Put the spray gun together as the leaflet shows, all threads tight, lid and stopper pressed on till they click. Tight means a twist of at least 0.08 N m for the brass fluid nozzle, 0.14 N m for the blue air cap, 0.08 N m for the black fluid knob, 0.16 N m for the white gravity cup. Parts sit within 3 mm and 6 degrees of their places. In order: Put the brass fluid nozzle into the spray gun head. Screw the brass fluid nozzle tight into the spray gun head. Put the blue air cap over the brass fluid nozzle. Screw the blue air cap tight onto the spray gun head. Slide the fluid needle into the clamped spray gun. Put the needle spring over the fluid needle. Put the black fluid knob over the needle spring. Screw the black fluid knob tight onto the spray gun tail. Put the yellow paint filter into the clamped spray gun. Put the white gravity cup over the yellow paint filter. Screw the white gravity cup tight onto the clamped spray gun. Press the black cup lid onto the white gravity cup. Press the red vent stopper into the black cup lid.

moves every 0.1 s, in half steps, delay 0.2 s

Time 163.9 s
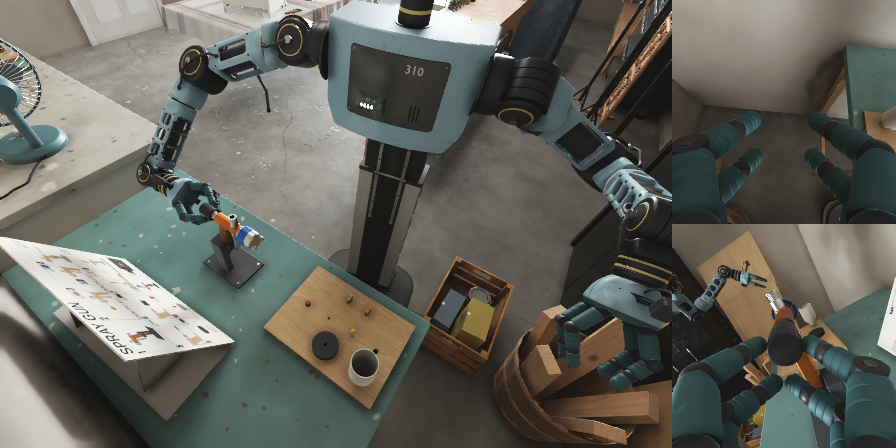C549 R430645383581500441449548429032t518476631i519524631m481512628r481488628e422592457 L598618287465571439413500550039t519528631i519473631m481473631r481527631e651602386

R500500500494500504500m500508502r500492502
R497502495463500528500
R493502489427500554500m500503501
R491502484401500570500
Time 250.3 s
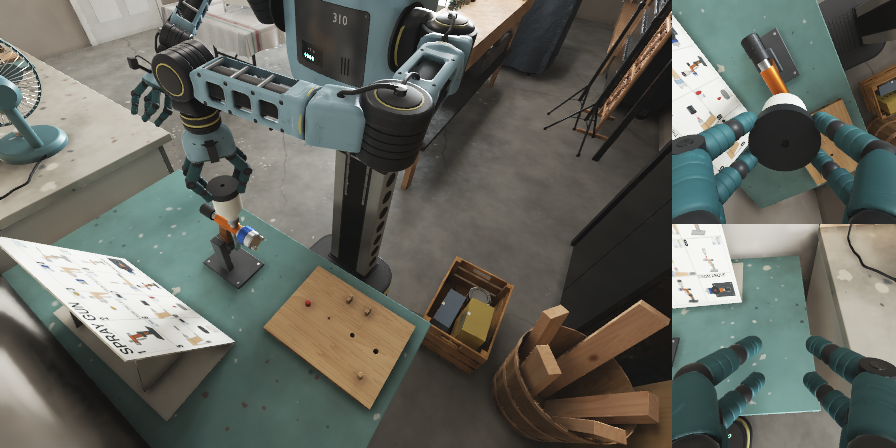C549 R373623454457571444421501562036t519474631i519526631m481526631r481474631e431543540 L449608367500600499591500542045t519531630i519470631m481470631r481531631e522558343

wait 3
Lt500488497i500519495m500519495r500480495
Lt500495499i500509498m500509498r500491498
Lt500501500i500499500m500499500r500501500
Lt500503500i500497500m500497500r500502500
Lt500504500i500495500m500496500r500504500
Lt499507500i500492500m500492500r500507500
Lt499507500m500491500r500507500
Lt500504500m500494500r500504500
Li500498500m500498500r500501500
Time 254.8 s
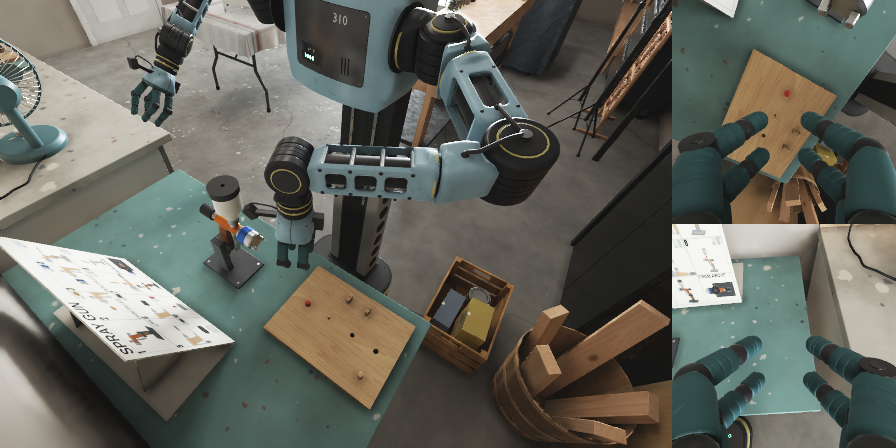C549 R373623454457571444421501562036t519474631i519526631m481526631r481474631e431543540 L489637343500600500504500600027t519522631i519478631m481479631r481521631e564570338

L529638514499446502500
L524620510499454502500
L516594508499470502500
L507568504499484502500
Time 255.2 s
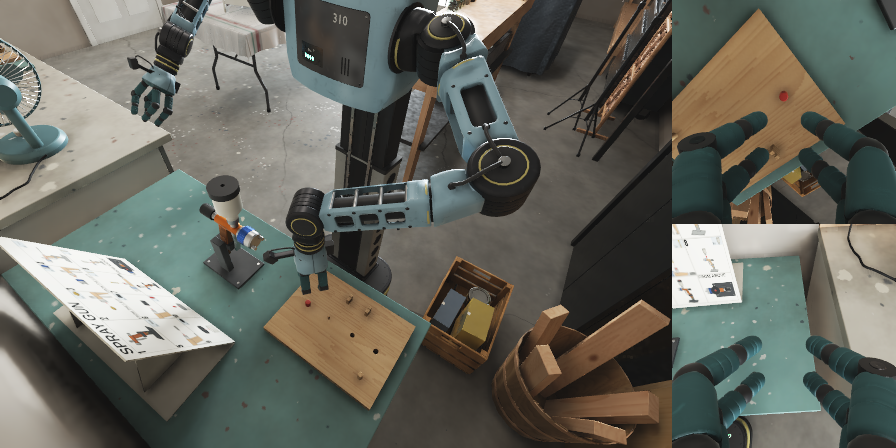C549 R373623454457571444421501562036t519474631i519526631m481526631r481474631e431543540 L495665345501600500465500594027t519522631i519478631m481478631r481522631e564579340

L504538501
hold
hold
hold
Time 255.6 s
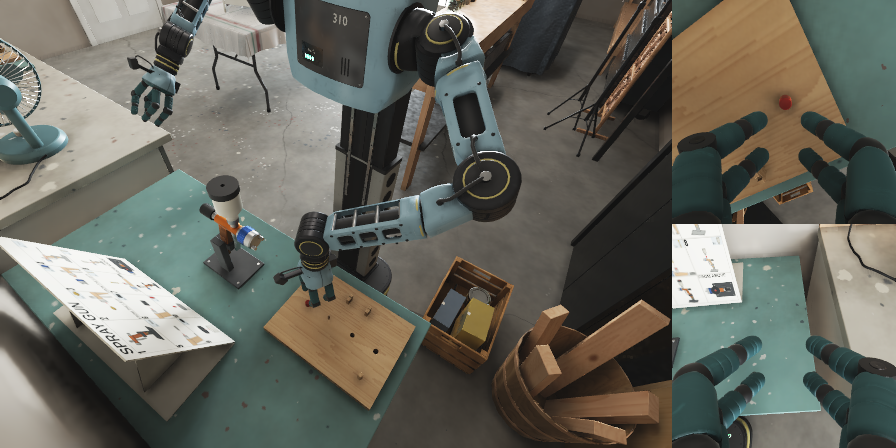C549 R373623454457571444421501562036t519474631i519526631m481526631r481474631e431543540 L495674345500600500459500591027t519522631i519478631m481478631r481522631e563583342

hold
hold
L500498500
hold
hold
L500500500
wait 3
L501512503
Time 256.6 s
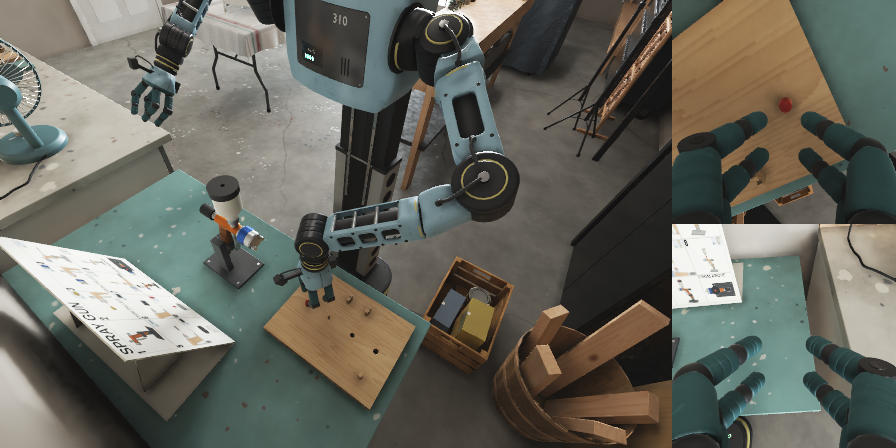C549 R373623454457571444421501562036t519474631i519526631m481526631r481474631e431543540 L495674345500600500459500591027t519522631i519478631m481478631r481522631e562583342

L501524503
L501532503
L501532503
L501530503
L504528501499498502500
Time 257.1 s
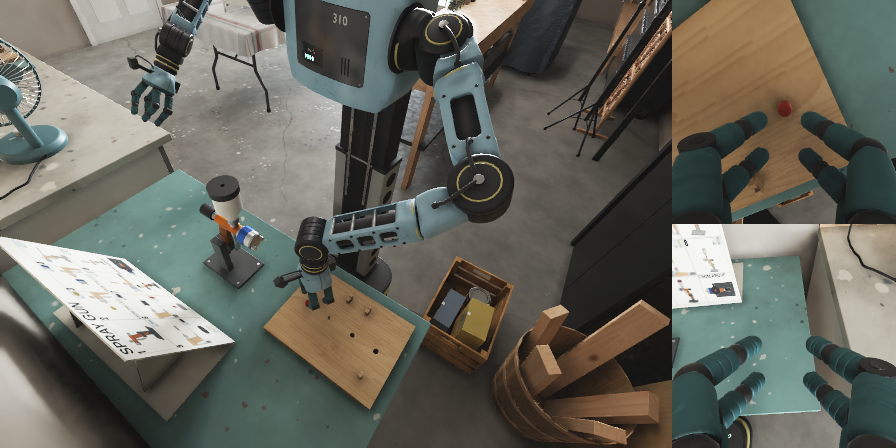C549 R373623454457571444421501562036t519474631i519526631m481526631r481474631e431543540 L495678346500600500459500591027t519522631i519478631m481478631r481522631e561585342

L504518501
L502508501
hold
hold
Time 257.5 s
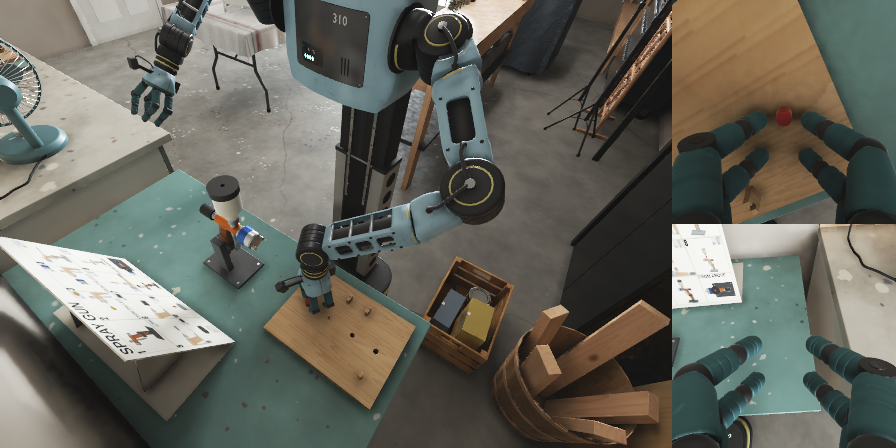C549 R373623454457571444421501562036t519474631i519526631m481526631r481474631e431543540 L495683346500600500458500591027t519522631i519478631m481478631r481522631e560587343

hold
Lt500495500i500505500m500505500r500495500
hold
Lt500495500i500505500m500505500r500495500
Lt500495500i500505500m500505500r500495500
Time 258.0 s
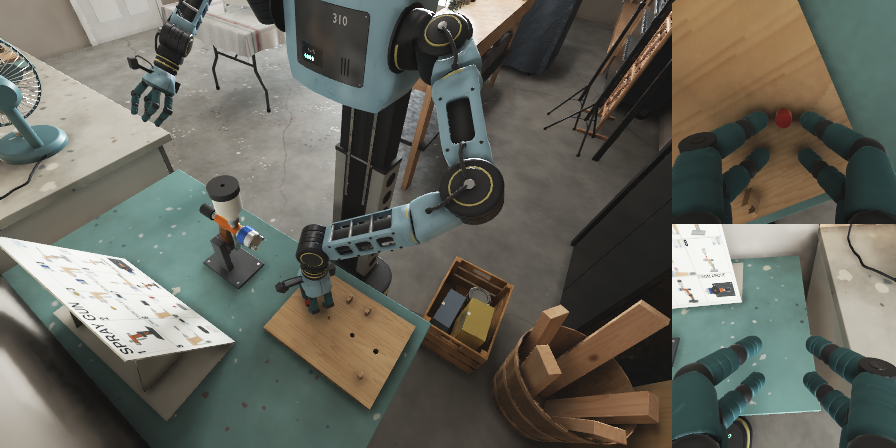C549 R373623454457571444421501562036t519474631i519526631m481526631r481474631e431543540 L495683346500600500458500591021t519518631i519481631m481481631r481519631e560587343

Lt500495500i500505500m500505500r500495500
Lt500495500i500505500m500505500r500495500
Lt500495500i500505500m500505500r500495500
Lt500496498i500507497m500506497r500494497
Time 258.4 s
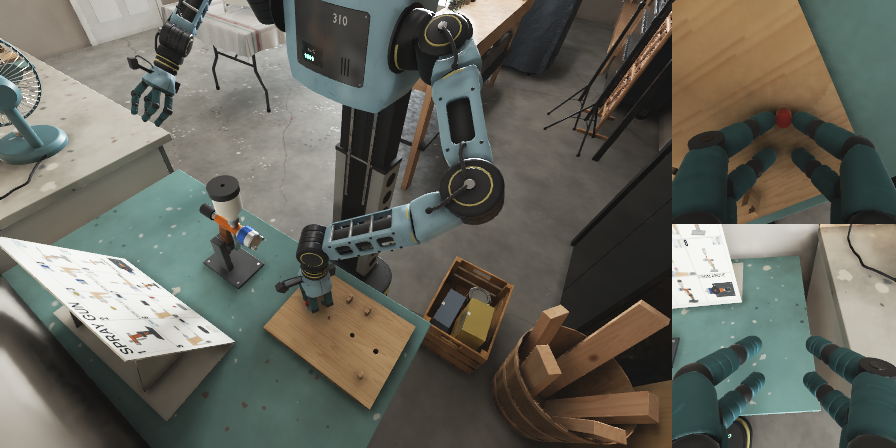C549 R373623454457571444421501562036t519474631i519526631m481526631r481474631e431543540 L495683346500600500458500591011t519513631i519486631m481487631r481513631e560587343

Lt500492495i500514493m500512494r500488494
Lt500489494i500519491m500515492r500485492
L502490501
L502474501t500488495i500518491m500512494r500488494
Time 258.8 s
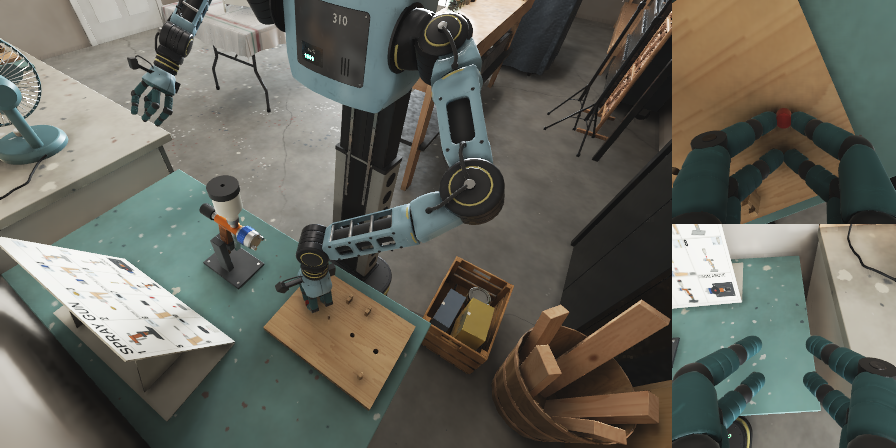C549 R373623454457571444421501562036t519474631i519526631m481526631r481474631e431543540 L495683346500600500458500591008t519512630i519488631m481494628r481506628e560587343

L500454500500506500500
L497438503500512500500
L492418504500526500500
L485396506500540500500
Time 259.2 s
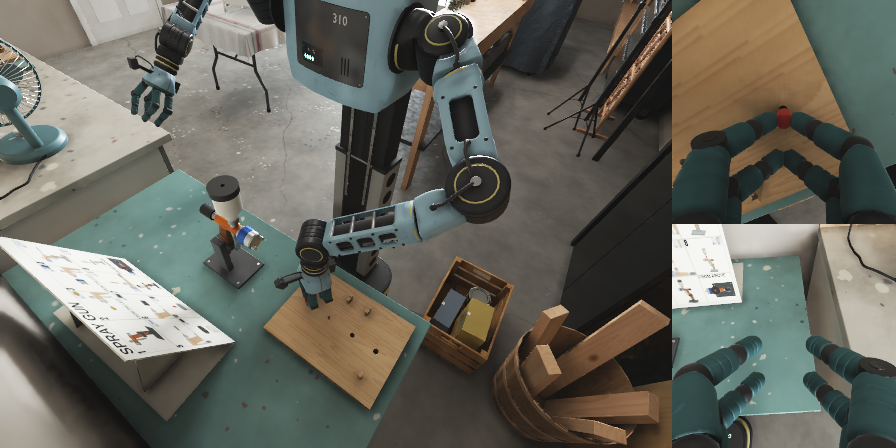C549 R373623454457571444421501562036t519474631i519526631m481526631r481474631e431543540 L495676346499600500461500592008t519512630i519488630m481494628r481506628e562584342

L482376509501552498500
L478362509501560498500
L477354511501564498500
L475350511501566498500
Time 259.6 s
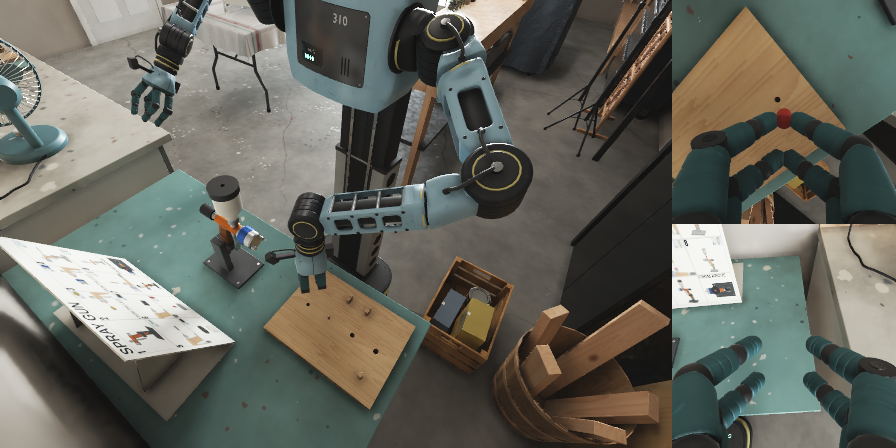C549 R373623454457571444421501562036t519474631i519526631m481526631r481474631e431543540 L491656347499600500488500599008t519512630i519488630m481494628r481506628e564576339

L475350513501566498500e482440485
L470352513501568498500
L461356516501568498500
L444364523503570499500
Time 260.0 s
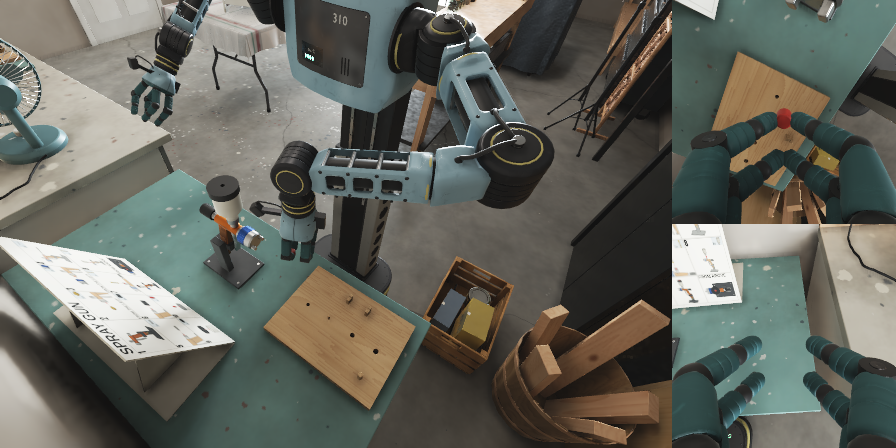C549 R373623454457571444421501562036t519474631i519526631m481526631r481474631e431543540 L487630349499600499527501596008t519512630i519488630m481494628r481506628e562566337

L425374530503570499500
L407388539503570499500
L397402544500568500500
L392414546500566500500
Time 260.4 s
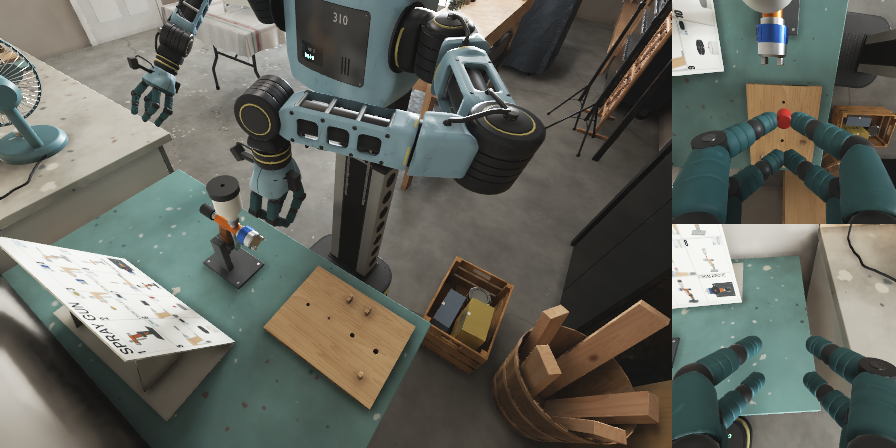C549 R374623454457571444421501562036t519474631i519526631m481526631r481474631e431543540 L475608353500600501564500577008t519512630i519488630m481494628r481506628e549558336

L397436544499558502500
L411468538501548503500
L438502528499532502500
L466524514499518502500
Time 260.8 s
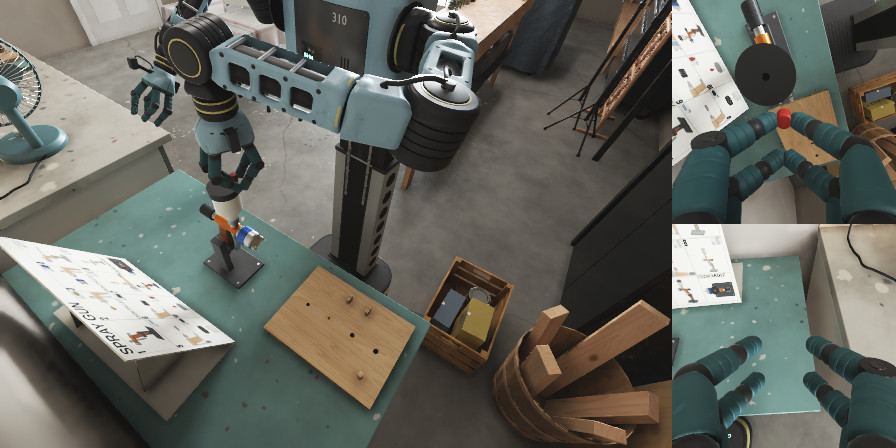C549 R373623454457571444421501562036t519474631i519526631m481526631r481474631e431543540 L454596361501600501589499546008t519512630i519488630m481494628r481506628e529553340

L488530504
hold
L504508501
L504502501
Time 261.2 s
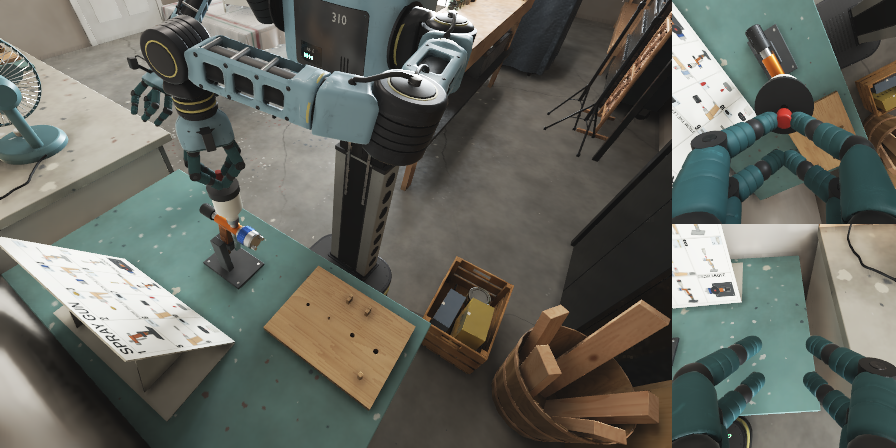C549 R373623454457571444421501562036t519474631i519526631m481526631r481474631e431543540 L451600363500600501591499542008t519512630i519488630m481494628r481506628e524554342

hold
hold
Lt500483492i500526485m500519489r500481489
L504500499t500481491i500529483m500522487r500479487
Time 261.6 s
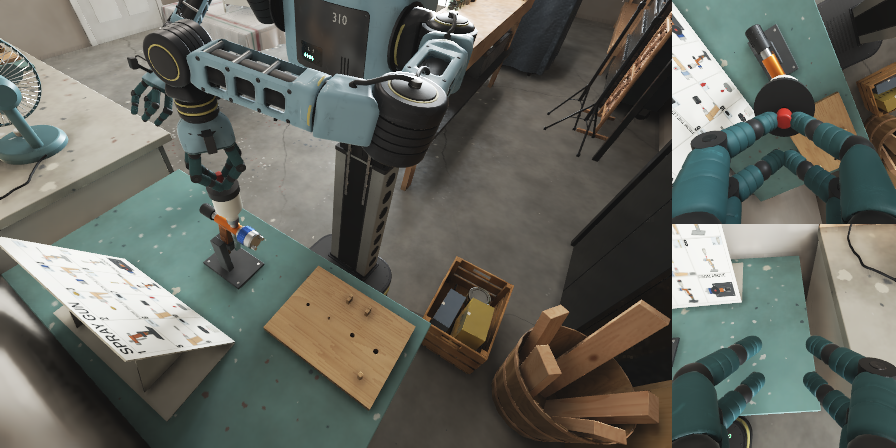C549 R373623454457571444421501562036t519474631i519526631m481526631r481474631e431543540 L451600363500600501591500542008t519512630i519488630m481494628r481506628e524554342

L504504499r500478487
L504508499
L504510499m500521486
L503510499i500529482
L502510501
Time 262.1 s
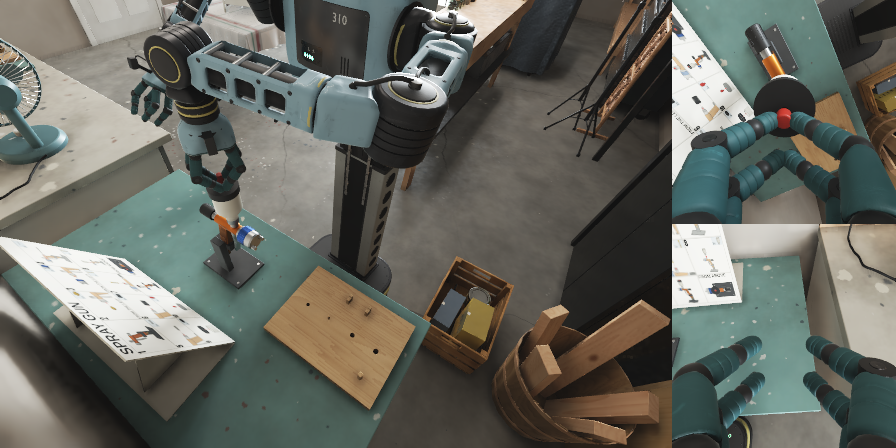C549 R373623454457571444421501562036t519474631i519526631m481526631r481474631e431543540 L451601362500600501591500542007t519511630i519488630m481495628r481505628e525555342

L502510501
L504510501
L504510501
L504510499
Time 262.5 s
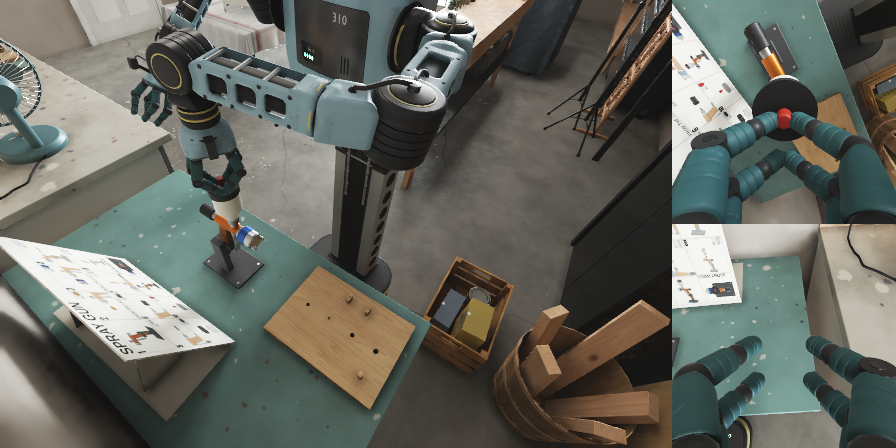C549 R373623454457571444421501562036t519474631i519526631m481526631r481474631e431543540 L451603362500600501591500542007t519511630i519488630m481495628r481505628e525556342

L503510499
L503510499
L503512499
L503514499501500498500
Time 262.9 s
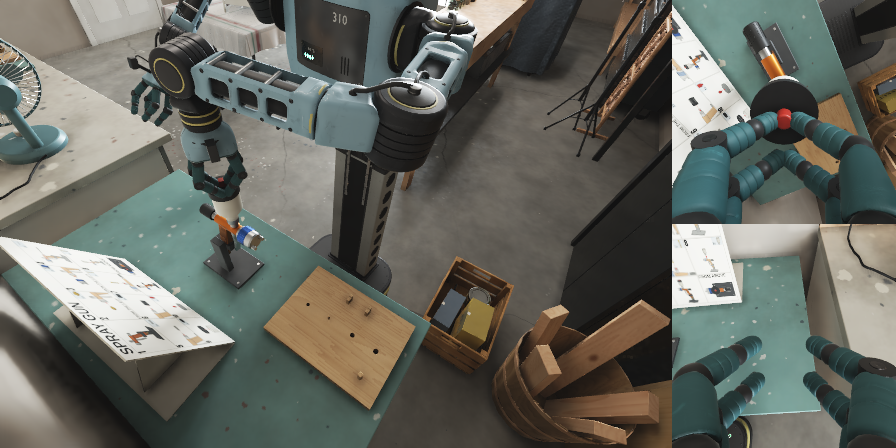C549 R373623454457571444421501562036t519474631i519526631m481526631r481474631e431543540 L451604363500600501591500542007t519511630i519489630m481495628r481505628e525556341

L503516499
L503518499
L503520499
L503522499t500481490i500529484
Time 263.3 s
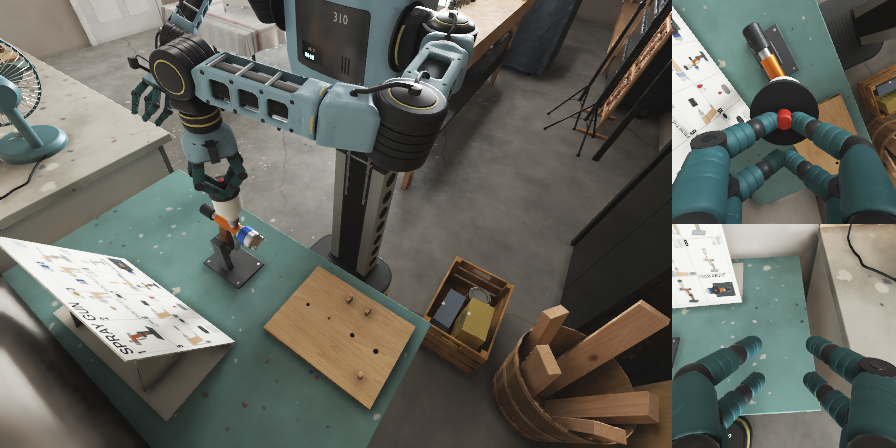C549 R374623454457571444421501562036t519474631i519526631m481526631r481474631e430543540 L451604363500600502591500542007t519511630i519489630m481495628r481505628e525557341

L503524499
L501500498500500500500
hold
hold
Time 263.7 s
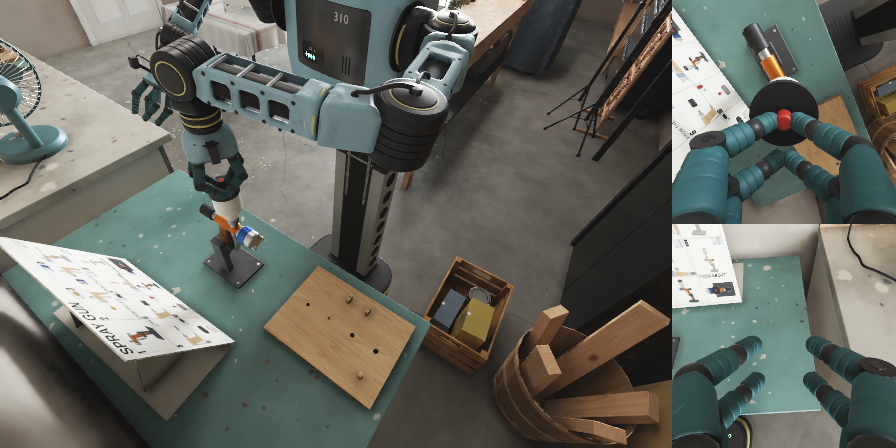C549 R374623454457571444421501562036t519474631i519526631m481526631r481474631e430543540 L451605363499600502591500542007t519511629i519488630m481495628r481505628e525557341

hold
L502502501
L502502501498500499500
L502500501500500500500
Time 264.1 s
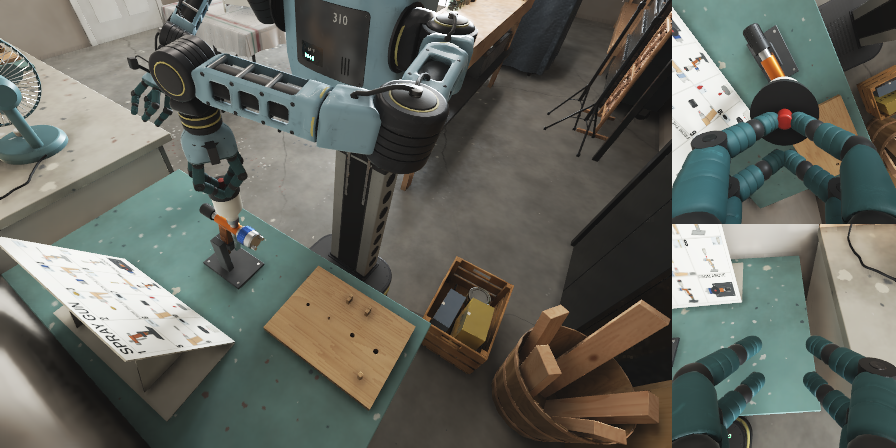C549 R373623454457571444421501562036t519474631i519526631m481526631r481474631e431543540 L451604362499600502591500542007t519512630i519489630m481495628r481505628e525557341

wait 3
Lt500481491i500527484m500521487r500479487
Lt500491497i500514494m500510495r500490495
L502502501498500499500t500501500i500499500m500499500r500501500
Lt500502500i500498500m500496500r500504500
Lt500504500i500496500m500495500r500505500
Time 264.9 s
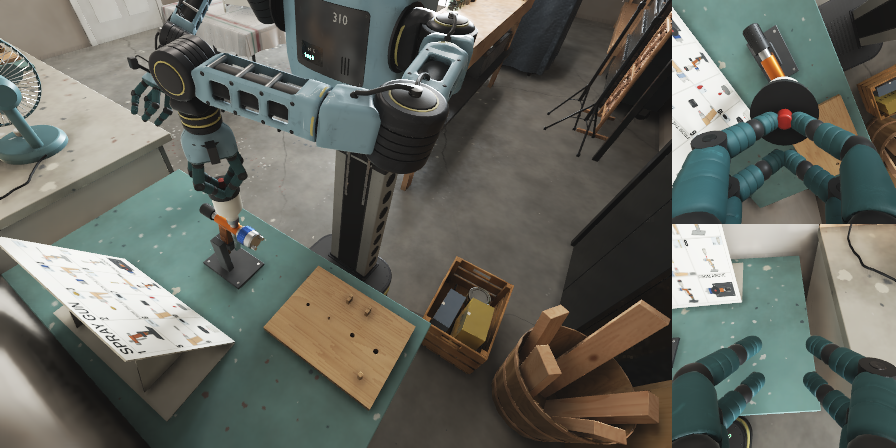C549 R373623454457571444421501562036t519474631i519526631m481526631r481474631e431543540 L451604362499600502591500542008t519513630i519488630m481494628r481506628e525557341

L504502501499500497500t500508500i500492500m500489501r500511501
Lt500510501i500489501m500488502r500512502
Lt500511501i500488501m500489502r500511502
Lt500509501i500489501
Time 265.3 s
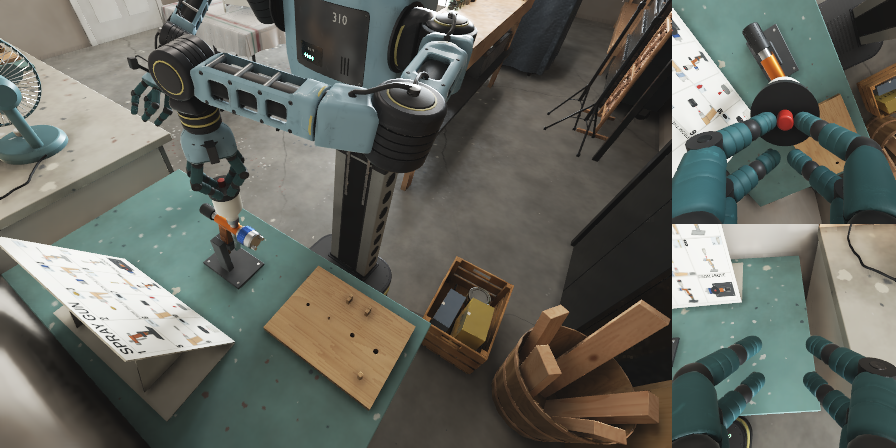C549 R373623454457571444421501562036t519474631i519526631m481526631r481474631e431543540 L451605363500600501591499542020t519519630i519483630m481485629r481515629e525557342

L504490499i500491502
L505474497t500502501i500495502
L514470490497482503500t500493499i500509498m500509498r500491498
L532480479493456508500t500484496i500525492m500521493r500479493
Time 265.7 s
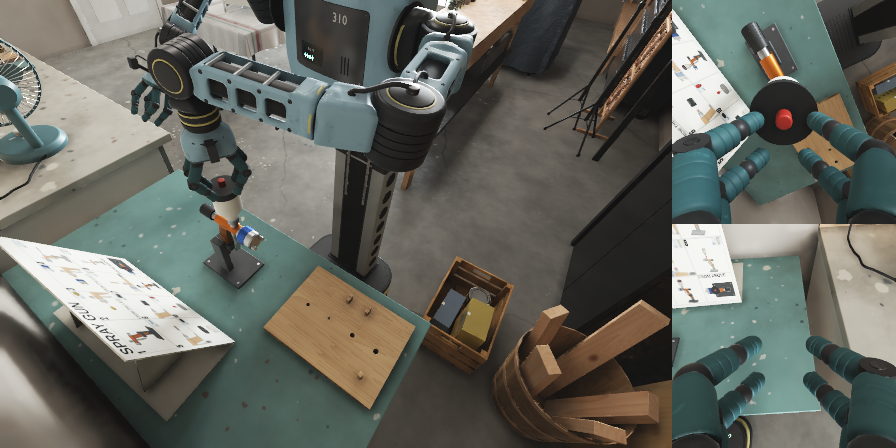C549 R373623454457571444421501562036t519474631i519526631m481526631r481474631e431543540 L451603362501600501591499542038t519528631i519473631m481479630r481521630e525556342

L553504467489426515500t500496500i500503500m500498501r500502501
L569528458487406521500
L577544452488394523500
L578550448491390528500
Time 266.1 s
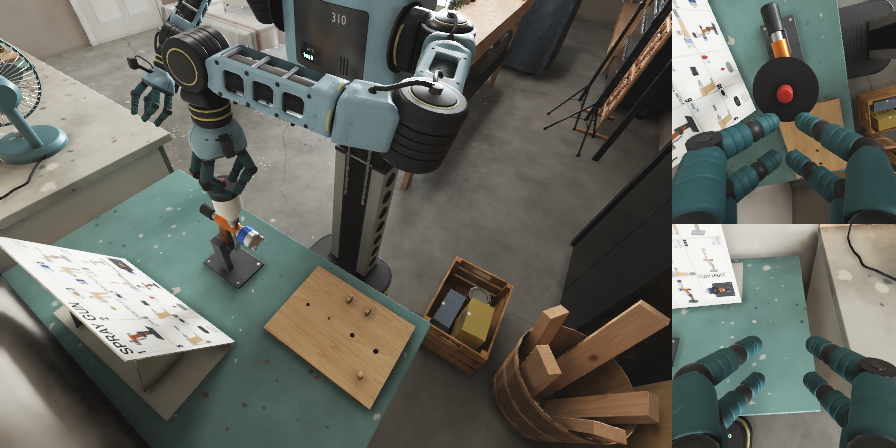C549 R373623454457571444421501562036t519474631i519526631m481526631r481474631e431543540 L458602357494600494569509572020t519520630i519483630m481484630r481516630e535556338

L578552450496390532500
L578552450498390537500
L578552450501392540500
L578552450504394544500
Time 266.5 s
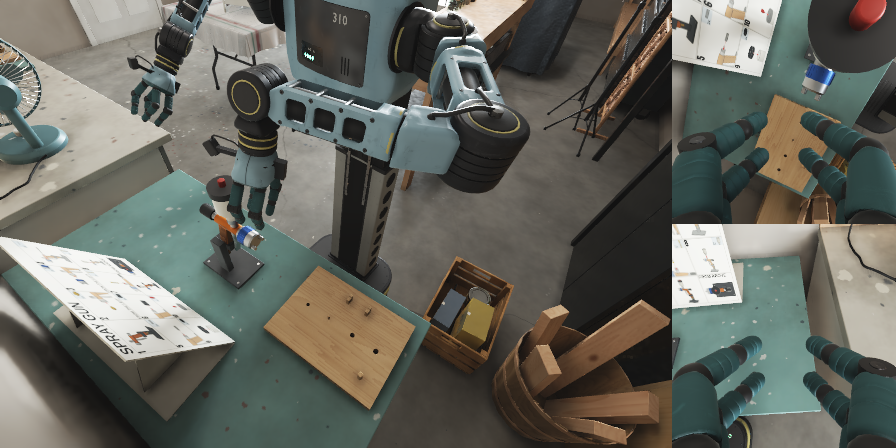C549 R373623454457571444421501562036t519474631i519526631m481526631r481474631e431543540 L473613347481596480499520598028t519522631i519478631m481478631r481522631e554561336

L575548453506402544500
L566544459508414540500
L553534467508432534500
L540526475506450527500
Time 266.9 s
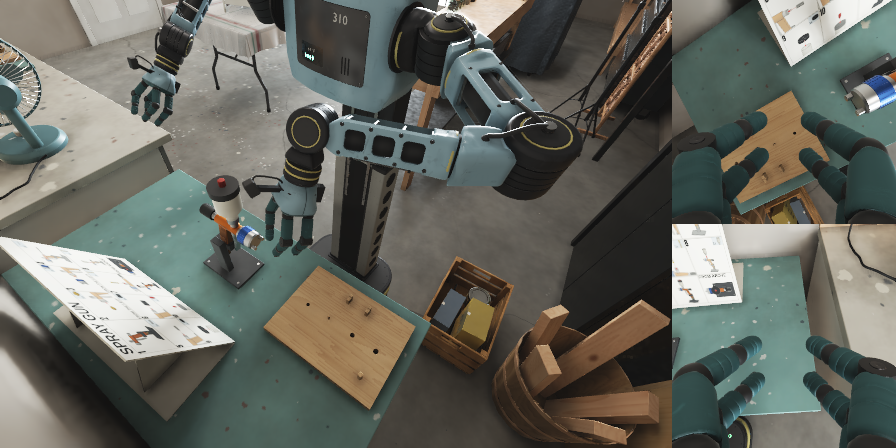C549 R374623454457571444421501562036t519474631i519526631m481526631r481474631e431543540 L485621338471591470442508581028t519522631i519478631m481478631r481522631e574565339

L526516485503468518500
hold
hold
hold
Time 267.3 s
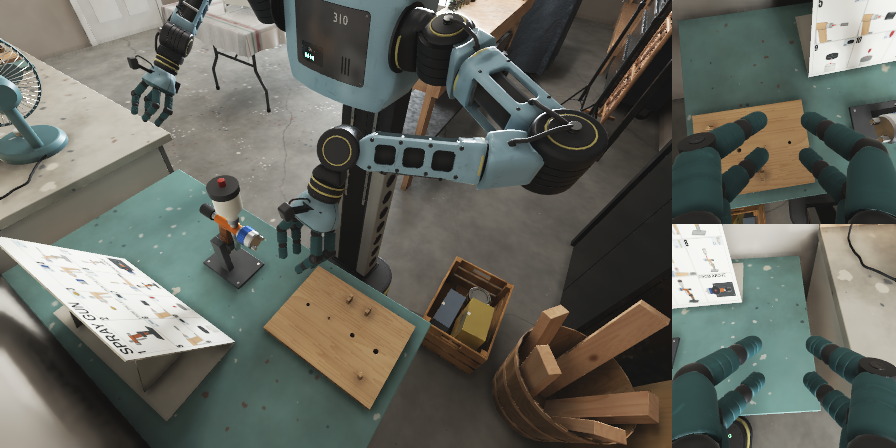C549 R374623454457571444421501562036t519474631i519526631m481526631r481474631e431543540 L489624336468588466427500569028t519522631i519478631m481478631r481522631e581566343

hold
hold
hold
hold
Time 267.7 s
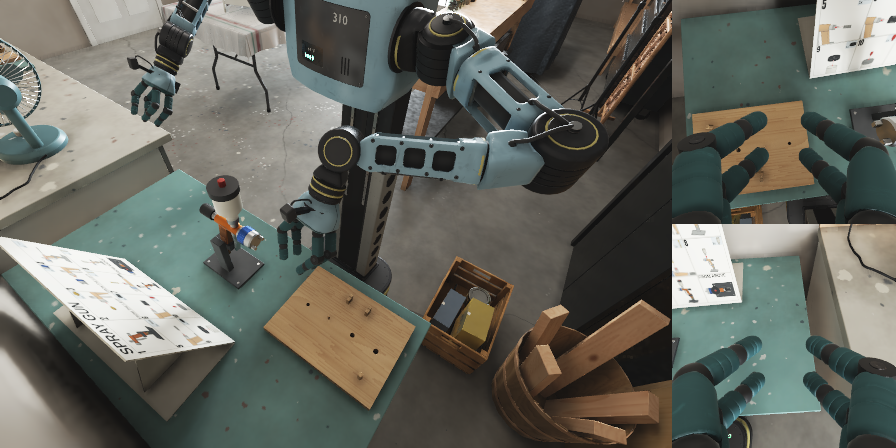C549 R373623454457571444421501562036t519474631i519526631m481526631r481474631e431543540 L489624336468588466427500569028t519522631i519478631m481478631r481522631e581566343

hold
hold
hold
hold
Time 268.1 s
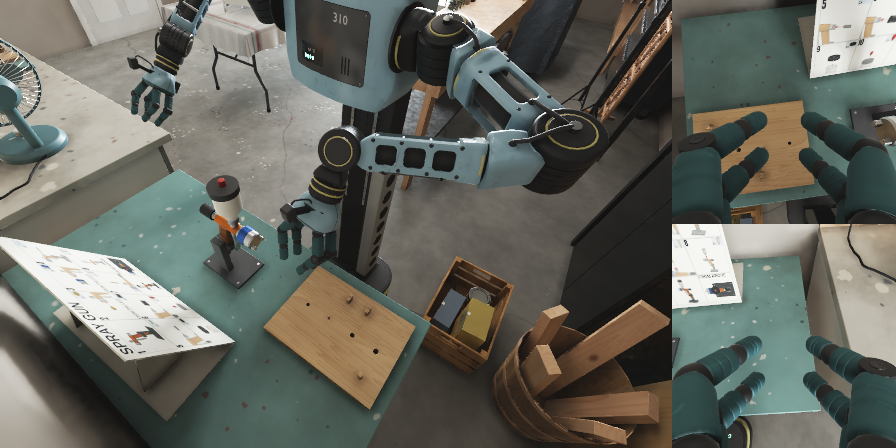C549 R373623454457571444421501562036t519474631i519526631m481526631r481474631e431543540 L489624336468588466427500569028t519522631i519478631m481478631r481522631e581566343

done
